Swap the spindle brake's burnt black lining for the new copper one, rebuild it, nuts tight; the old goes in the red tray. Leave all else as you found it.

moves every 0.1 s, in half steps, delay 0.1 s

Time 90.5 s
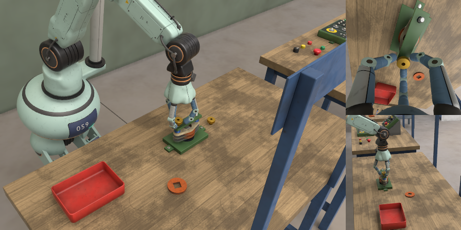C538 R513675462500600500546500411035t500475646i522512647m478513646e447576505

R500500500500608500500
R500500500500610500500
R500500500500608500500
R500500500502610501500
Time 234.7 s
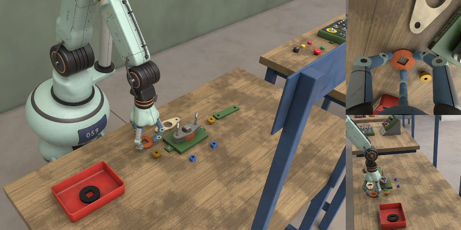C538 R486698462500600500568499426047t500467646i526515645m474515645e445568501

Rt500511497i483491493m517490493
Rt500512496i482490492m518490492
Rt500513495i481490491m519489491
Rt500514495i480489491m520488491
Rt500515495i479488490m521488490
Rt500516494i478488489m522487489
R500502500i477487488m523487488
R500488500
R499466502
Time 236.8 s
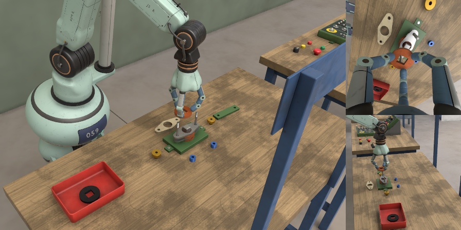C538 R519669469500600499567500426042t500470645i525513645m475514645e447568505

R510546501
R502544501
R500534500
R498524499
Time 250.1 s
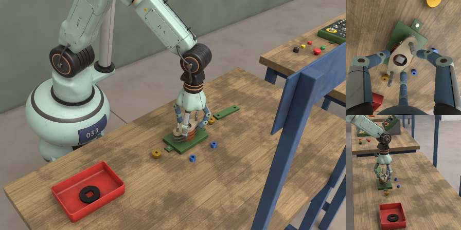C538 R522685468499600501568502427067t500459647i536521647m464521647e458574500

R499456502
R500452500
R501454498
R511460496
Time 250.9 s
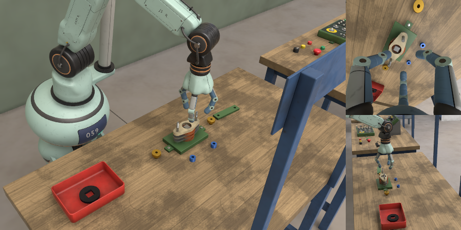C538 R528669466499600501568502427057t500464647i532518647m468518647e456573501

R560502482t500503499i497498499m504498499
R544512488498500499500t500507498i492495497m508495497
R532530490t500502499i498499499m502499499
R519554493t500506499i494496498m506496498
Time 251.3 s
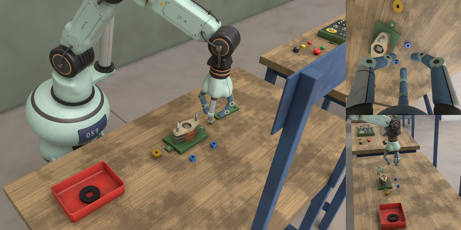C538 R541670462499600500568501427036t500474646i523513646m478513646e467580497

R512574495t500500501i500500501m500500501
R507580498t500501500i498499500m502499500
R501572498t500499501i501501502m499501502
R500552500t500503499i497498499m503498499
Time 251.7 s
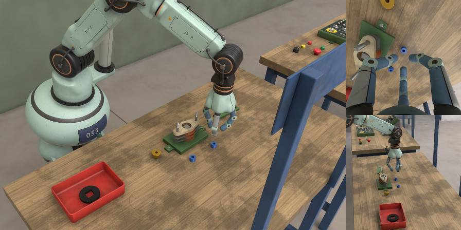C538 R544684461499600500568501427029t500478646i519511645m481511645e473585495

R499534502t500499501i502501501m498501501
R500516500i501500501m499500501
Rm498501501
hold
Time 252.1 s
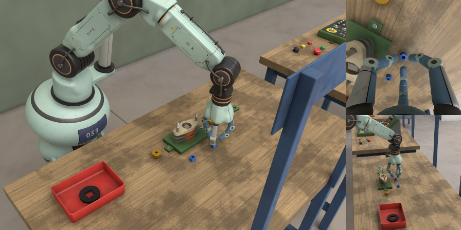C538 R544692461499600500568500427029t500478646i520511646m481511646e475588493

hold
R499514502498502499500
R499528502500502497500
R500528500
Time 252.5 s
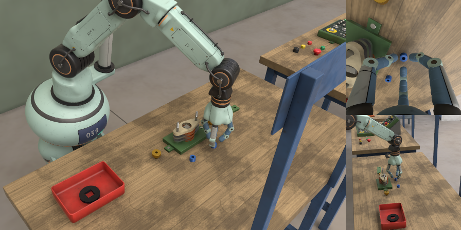C538 R544695461500600500567500426030t500477647i520511647m480512647e475588493

R501520498
R500512500
hold
R500500500
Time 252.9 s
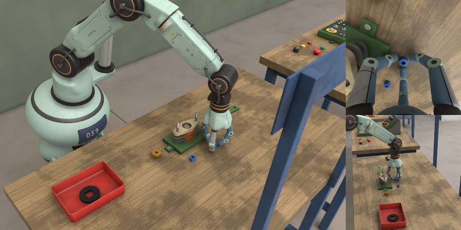C538 R544698461501600500567500426030t500477647i520511647m480512647e477589493

Rt500505500i495497500m504498500
hold
Rt500506500i495497500m504498500
Rt500505500i495497500m504497500
Rt500505500i495497500m504497500
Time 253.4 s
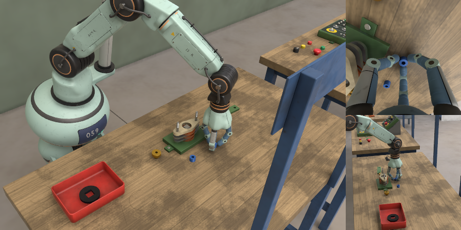C538 R544698461501600500567500426021t500482647i516509647m483510647e477589493

Rt500505500i494497500m504497500
Rt500502499i496498498m503499499
Rt500505497i492496495m507496496
Rt500508495i489493492m512494493
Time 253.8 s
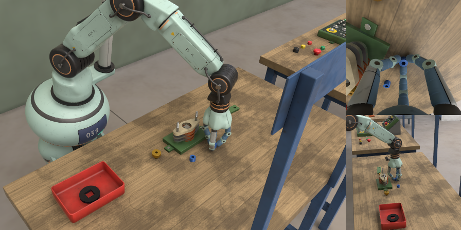C538 R544698461501600500567499426016t500485648i513508648m485509648e477589493

Rt500509495i489493493
hold
Ri489495494m511494494
hold
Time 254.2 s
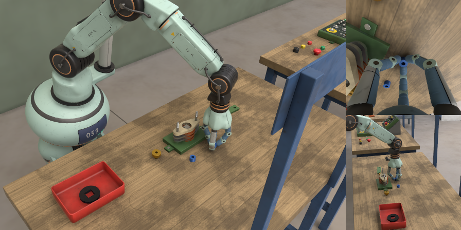C538 R544698461501600500567500426015t500486646i513507646m486508647e477589493

hold
R500482500
R500460500
R499434502
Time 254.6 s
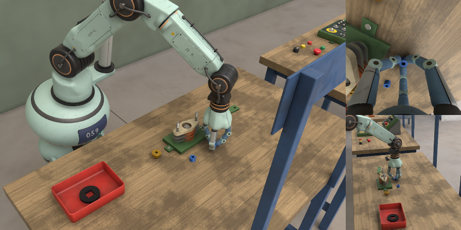C538 R544697461501600500567500426015t500486646i512507646m485508647e476589493

R499416502
R497406503
R495406506
R488426511
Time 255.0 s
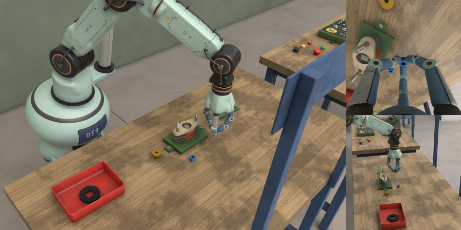C538 R544680462501600500567499426015t500486646i512507646m485508646e470583496

R482452519
R471476531
R462494541
R450504552
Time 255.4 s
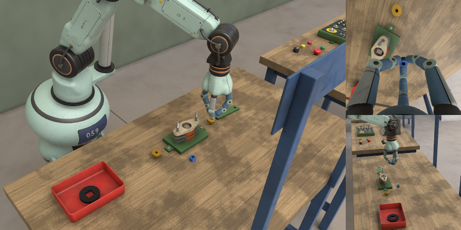C538 R540668466501600500567499426015t500486646i512507646m485508646e464577500

R446508554
R459516542
R478520523
R494514508
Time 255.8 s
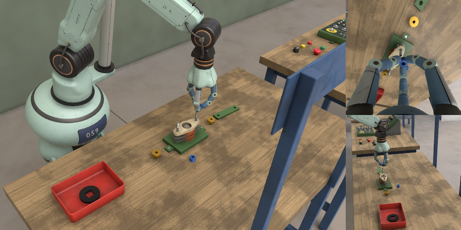C538 R530670476501600499567499426015t500486646i512507646m485508646e455571505

R499506502
hold
hold
hold
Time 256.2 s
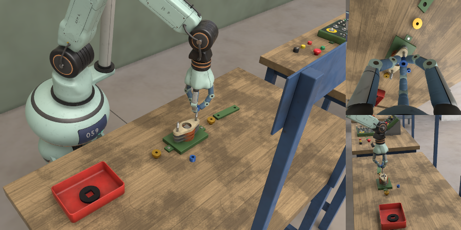C538 R529672477501600500567499426015t500486646i512507646m485508646e454571505

R501504498497500503500
R503508500496500505500
R503510500497500503500
R501510498i490494495m512493493
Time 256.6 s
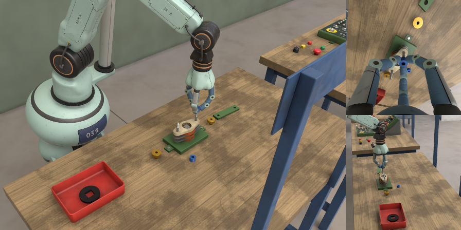C538 R529673477499600498567500426015t500486646i512507646m485508646e456572505

R500510500
R500510500
hold
hold
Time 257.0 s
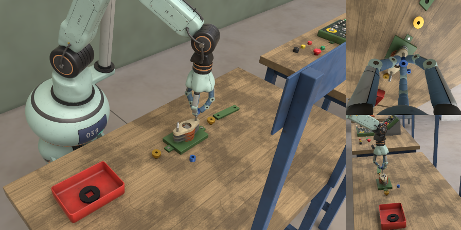C538 R529675477498600498567500426015t500486646i513507647m486508646e457572504

hold
R500510500
R500522500
R500530500
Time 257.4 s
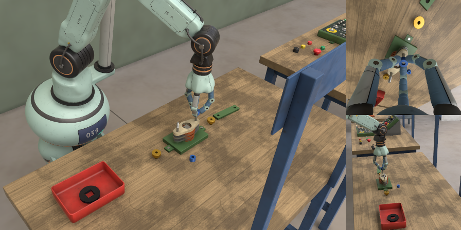C538 R529677477498600498567500426015t500486646i513507647m486508646e457572504

R500530500
R500524500
R500516500t500506498i492496496m509495496
R500508500t500502499i497499499m503498499
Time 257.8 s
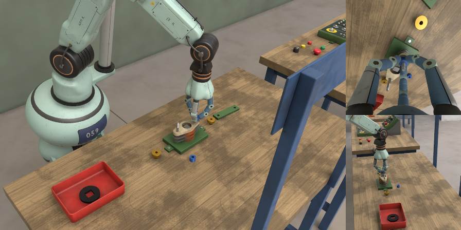C538 R529682477498600498567500426015t500486646i513507647m486508646e460574503

Rt500499500i501501500m499501500
Rt500497500i503502500m497502500
Rt500495500i504502500m496502500
Rt500493500i507504500m494503500
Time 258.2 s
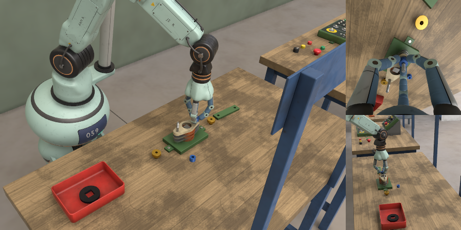C538 R529683477498600498567500426020t500483646i515508647m483509646e460574503

Ri505503500m497502500
Rt500497500i503502500
hold
hold
R500484500
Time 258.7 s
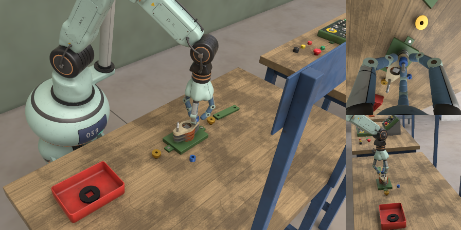C538 R529683477498600498567500426030t500477647i520511647m480512647e460574503

R500468500
R500454500
R500446497
R497452485
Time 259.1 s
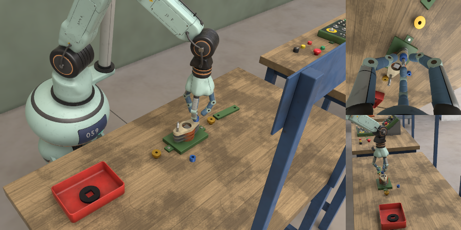C538 R529677477499600498567499426030t500477647i520511647m480512647e457573504

R496466465
R495478435
R492490410501500498500
R490502400
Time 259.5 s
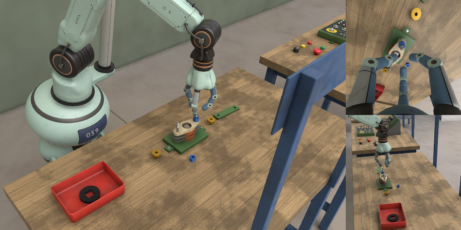C538 R528669469499600498567500426030t500477647i520511647m480512647e456572503

R490516403503498500500
R493544421
R494570442
R496582468498500499500
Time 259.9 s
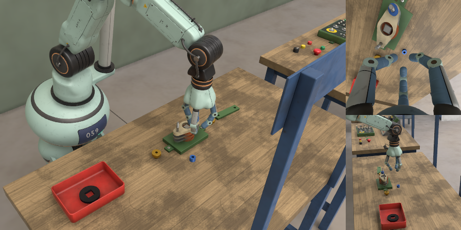C538 R526673449499600501568501427030t500477647i520511647m480512647e460577494

R499582486
R500564497
R500542500
R500520500
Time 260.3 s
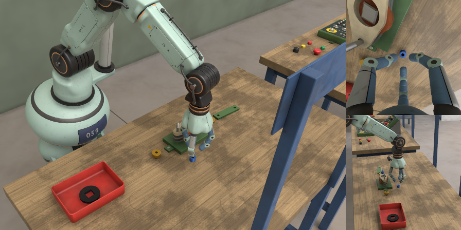C538 R526689444499600500568501427030t500477647i520511647m480512647e465583489

R500504500
hold
hold
R499508502
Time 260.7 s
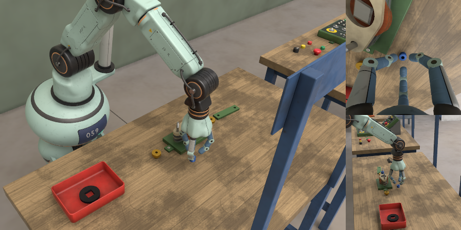C538 R526692445500600500568500427030t500477647i520511647m480512647e466583488

R497518500
R497524500
R498524499
R498518499
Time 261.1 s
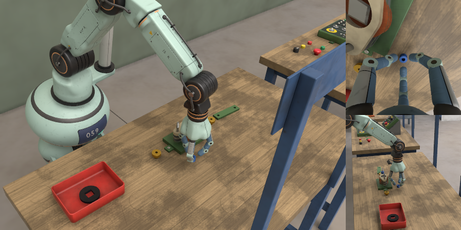C538 R525695445500600500568500427030t500477647i520511647m480512647e467584488

R498512499
R500506500
hold
hold
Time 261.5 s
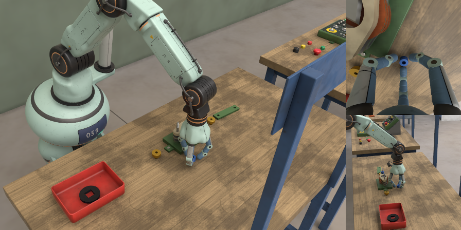C538 R525698444500600500568500427030t500477647i520511647m480512647e468585487

Rt500505500i495497500m504498500
hold
Rt500505500m504498500
Rt500505500i495497500m504497500
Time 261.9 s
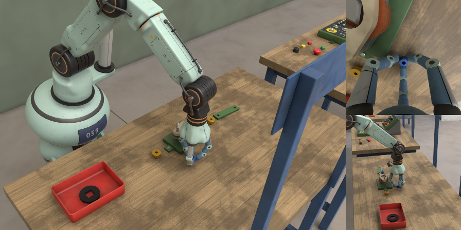C538 R525698445500600500568500427023t500481647i516509647m483510647e468585487

Rt500505500i495497500m504497500
Rt500505500i495497500m504497500
Rt500501499i498499498m502499499
Rt500504498i494496496m506497497
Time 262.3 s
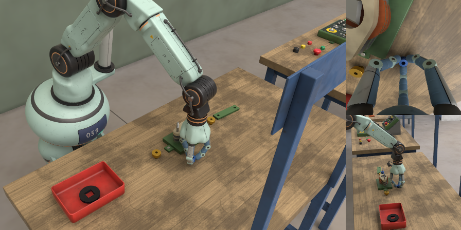C538 R525698445500600500568500427016t500485647i513508648m485508647e468585487

Rt500507496i490494494m510495494
Rt500509496i488493494m511494494
hold
hold
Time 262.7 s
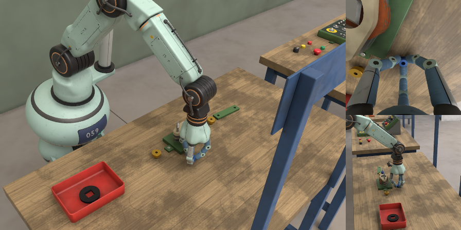C538 R525698445500600500568500427014t500485646i513507646m486508646e468585487

R500482500i489494494
R500462500
R500436500
R499418502
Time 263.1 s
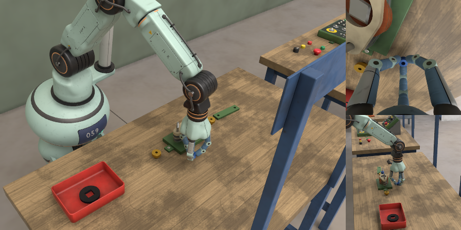C538 R525693444500600500568500427014t500485646i513507647m486508646e466584488

R497404503
R495406506
R491426514
R486450520
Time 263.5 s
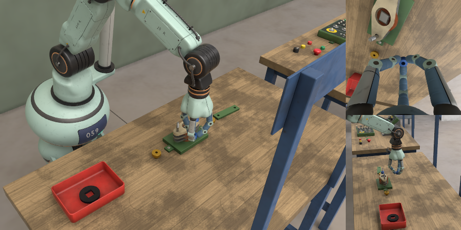C538 R524673445500600500568500427014t500485646i513507647m486508646e460578493

R477476533
R468494547
R459504557
R457508560
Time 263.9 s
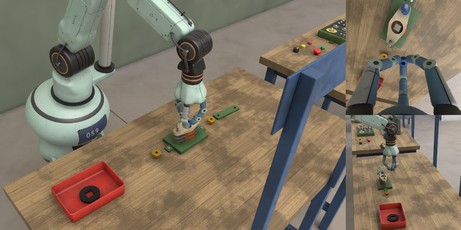C538 R519668454500600500568500427014t500485646i513507647m486508646e453572498

R468516544
R482520524
R492514509
R499504502
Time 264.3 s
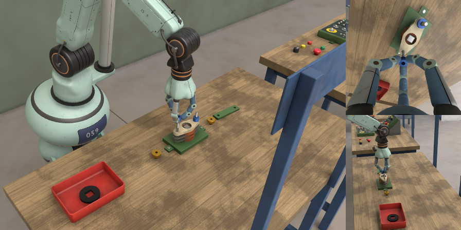C538 R513671462500600500568500427014t500485646i513507647m486508646e447569503

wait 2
R500502500
R500506500
R501510498503500500500
R501510498
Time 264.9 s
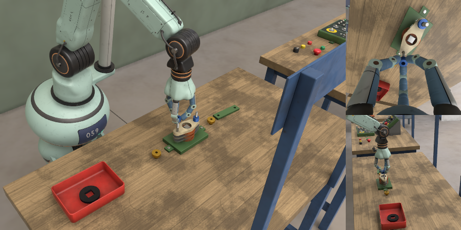C538 R513672462500600500568500427014t500485646i513507647m486508646e447569503

R501510498502500501500
R500510500
R500510500
hold
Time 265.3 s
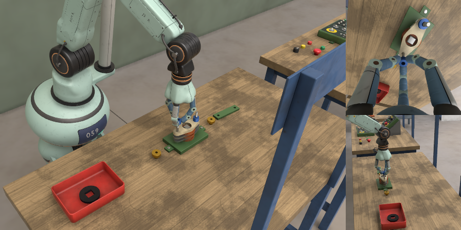C538 R513674462499600502568502427014t500485646i513507647m486508646e449570502

hold
Rt500509496i490493495
hold
R500502500
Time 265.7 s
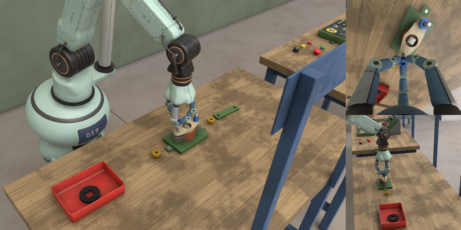C538 R513675462499600502568502427014t500485646i513507647m486508646e449570502

R500512500
R500522500
R500528500
R500530500
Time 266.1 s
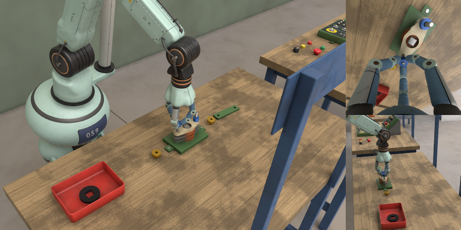C538 R513678462499600502568502427014t500485646i513507647m486508646e450570501

R500524500
R500516500t500506497i492495496m507495497
Rt500502499i497498499m502498499
Rt500499500i501501500m499501500
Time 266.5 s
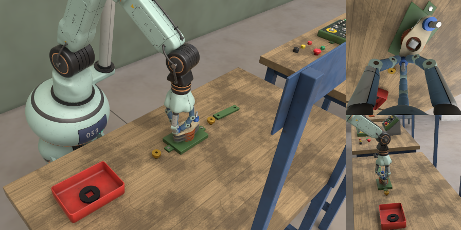C538 R513683462499600502568502427014t500485646i513507647m486508646e452571500

Rt500497500i503502500m498502500
Rt500495500i505503500m496503500
Rt500493500i508505500m494504500
Ri508505500m496502500
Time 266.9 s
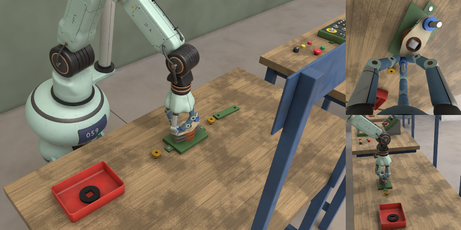C538 R513683462499600502568502427020t500482647i515508647m484509646e452571500

Rt500497500i507504500
Ri505503500
hold
Ri501501500
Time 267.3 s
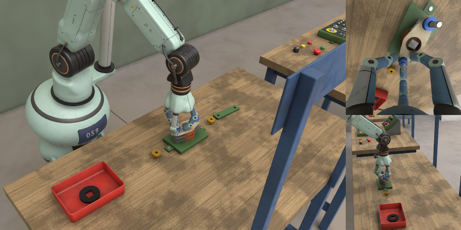C538 R513683462499600502568502427032t500477647i522513646m480511646e452571500

hold
Ri497499500
R500498500t500493500i503502500m494504500
R500486500t500488500i507504500m490506500
R500470500
R500454500
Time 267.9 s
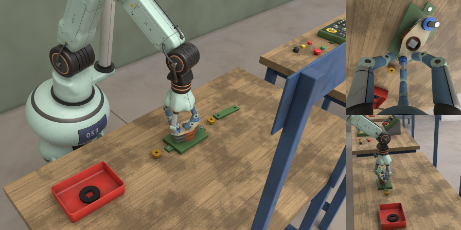C538 R513681462499600501568502427046t500469647i527516646m474515646e452571500

R500446503
R511452512500502500500
R525466523
R547478540500502500500
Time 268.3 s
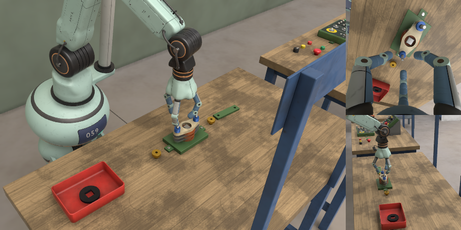C538 R514671464499600501567501426054t500465647i530517646m470517647e448569503

R563488556500504500500
R575494566500504500500
R580500570
R578500572501502498500
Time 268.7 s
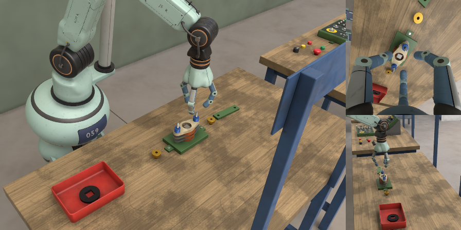C538 R529668476499600501566501425054t500465647i530517646m470517647e453571504

R577500570501504498500
R577500570500504500500
R578504569498504499500
R578512569
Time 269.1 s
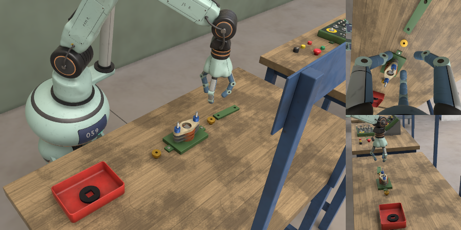C538 R546668492499600500564501423054t500465647i530517646m470517647e464576507

R574526565501502498500
R561550554501504498500
R544570537
R524580521500502497500
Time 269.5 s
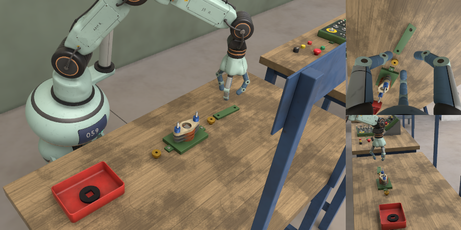C538 R561676505499600500562500421054t500465647i530517646m470517647e477584511

R509580508500502497500
R503562503501502498500
R500538500
R498518499
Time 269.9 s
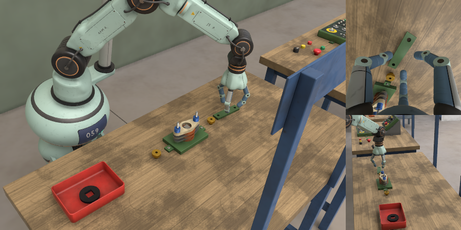C538 R563691507500600500561500420054t500465647i530517646m470517647e484590511

R500506500
hold
R500500500
hold
R497508500
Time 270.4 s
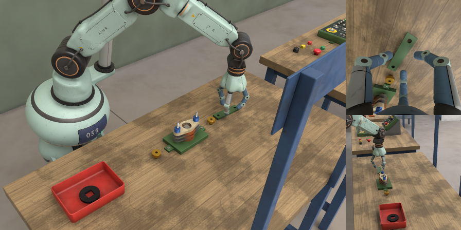C538 R563693507500600500561500420054t500465647i530517646m470517647e485591511

R499518502499502502500
R499522502
R499522502
R500518500
